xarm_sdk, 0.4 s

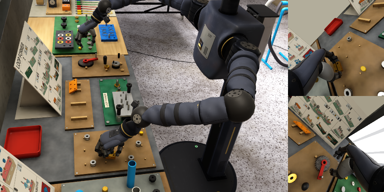R 621 -366 112, 0 0 -100, 99 17 0, 42, tips 15 18 124, 24 75 125, 6 75 125, -10 40 66, -21 39 60. L 581 345 33, -1 0 -100, -99 16 1, 31, tips 15 -23 124, 24 -68 125, 7 -69 125, -10 -40 61, -21 -40 55. Base. Camera 685 1108 890, -21 -77 -60, -97 21 8
right.set_servo_cartesian([620.9, -366.2, 111.6, 179.8, -0.1, 99.6])
right.set_gripper_position(370)
right.move_thumb(15.1, 18.4, 124.0)
right.move_index(23.7, 74.9, 125.0)
right.move_middle(6.1, 75.3, 124.8)
right.move_ring(-9.9, 40.3, 66.1)
right.move_little(-21.4, 39.0, 60.0)
left.set_servo_cartesian([580.8, 344.9, 32.9, 179.5, 0.1, -99.5])
left.set_gripper_position(276)
left.move_thumb(14.6, -22.7, 124.3)
left.move_index(23.9, -68.4, 125.4)
left.move_middle(6.7, -69.2, 125.2)
left.move_ring(-9.7, -40.1, 61.1)
left.move_little(-20.8, -40.0, 55.1)
base.move(0.0, 0.0, 0.0)

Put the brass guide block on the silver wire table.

right.set_servo_cartesian([620.5, -366.6, 111.8, 179.8, -0.1, 99.6])
right.set_gripper_position(367)
right.move_index(23.7, 75.1, 125.0)
right.move_middle(6.0, 75.5, 124.8)
right.move_ring(-10.0, 40.6, 65.4)
right.move_little(-21.2, 39.0, 60.1)
left.set_servo_cartesian([571.0, 306.0, 101.8, 180.1, -0.1, -108.2])
left.set_gripper_position(143)
left.move_thumb(15.7, -37.2, 120.9)
left.move_index(22.8, -59.6, 123.3)
left.move_middle(6.0, -61.7, 123.2)
left.move_ring(-9.7, -40.6, 57.7)
left.move_little(-20.8, -40.0, 52.8)
